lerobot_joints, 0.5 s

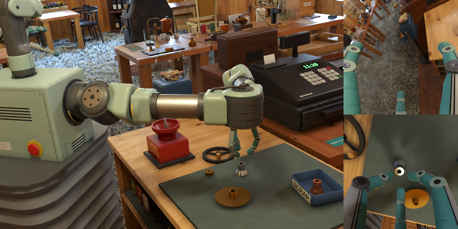R joints -38 89 34 111 -126 105 -51, 340 -516 981, 0 -1 -100, -78 -62 1, 33, tips 0 -24 147, 21 12 147, -21 12 146. L joints 96 68 -44 144 -130 104 -73, 420 238 1302, 82 -29 -50, -39 -91 -11, 142, tips 0 82 147, 71 -41 147, -71 -41 147. Torso joints 418. Base. Camera -832 -774 1590, 86 36 -36, 35 -93 -10
{"right_j1.pos": -38.0, "right_j2.pos": 89.0, "right_j3.pos": 34.3, "right_j4.pos": 110.9, "right_j5.pos": -125.7, "right_j6.pos": 105.0, "right_j7.pos": -51.0, "right_grip.pos": 23, "right_thumb_x.pos": 0.0, "right_thumb_y.pos": -24.5, "right_thumb_z.pos": 146.5, "right_index_x.pos": 20.9, "right_index_y.pos": 12.4, "right_index_z.pos": 146.9, "right_middle_x.pos": -20.9, "right_middle_y.pos": 12.3, "right_middle_z.pos": 146.3, "left_j1.pos": 96.2, "left_j2.pos": 67.6, "left_j3.pos": -43.8, "left_j4.pos": 143.8, "left_j5.pos": -130.2, "left_j6.pos": 104.3, "left_j7.pos": -72.6, "left_grip.pos": 100, "left_thumb_x.pos": 0.0, "left_thumb_y.pos": 82.0, "left_thumb_z.pos": 146.6, "left_index_x.pos": 71.1, "left_index_y.pos": -41.1, "left_index_z.pos": 146.5, "left_middle_x.pos": -71.1, "left_middle_y.pos": -41.0, "left_middle_z.pos": 146.5, "t1.pos": 417.8, "forward.pos": 0.0, "left.pos": 0.0, "turn_left.pos": 0.0}

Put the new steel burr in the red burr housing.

{"right_j1.pos": -38.0, "right_j2.pos": 89.6, "right_j3.pos": 33.8, "right_j4.pos": 110.8, "right_j5.pos": -124.3, "right_j6.pos": 104.1, "right_j7.pos": -50.4, "right_grip.pos": 23, "right_thumb_x.pos": 0.0, "right_thumb_y.pos": -24.6, "right_thumb_z.pos": 146.5, "right_index_x.pos": 21.2, "right_index_y.pos": 12.5, "right_index_z.pos": 147.0, "right_middle_x.pos": -21.1, "right_middle_y.pos": 12.6, "right_middle_z.pos": 146.4, "left_j1.pos": 96.2, "left_j2.pos": 67.6, "left_j3.pos": -43.8, "left_j4.pos": 143.8, "left_j5.pos": -130.2, "left_j6.pos": 104.2, "left_j7.pos": -72.6, "left_grip.pos": 100, "left_thumb_x.pos": 0.0, "left_thumb_y.pos": 82.0, "left_thumb_z.pos": 146.6, "left_index_x.pos": 71.1, "left_index_y.pos": -41.1, "left_index_z.pos": 146.5, "left_middle_x.pos": -71.1, "left_middle_y.pos": -41.0, "left_middle_z.pos": 146.5, "t1.pos": 417.8, "forward.pos": -0.2, "left.pos": -0.1, "turn_left.pos": 0.0}
